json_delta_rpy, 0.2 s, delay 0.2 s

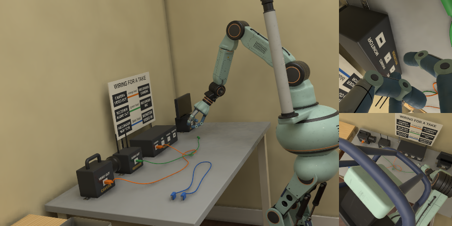R 506 246 101, 40 59 -71, -92 27 -29, 31, tips 0 28 102, 18 11 146, -18 10 146. Base. Camera -947 1654 587, 74 -64 -20, -67 -73 -12

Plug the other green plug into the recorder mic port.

{"arm": {"position": {"x": -6.0, "y": -3.0, "z": -3.7}, "rotation": {"roll": -6.8, "pitch": 2.1, "yaw": -4.4}, "grip": 0.21}}
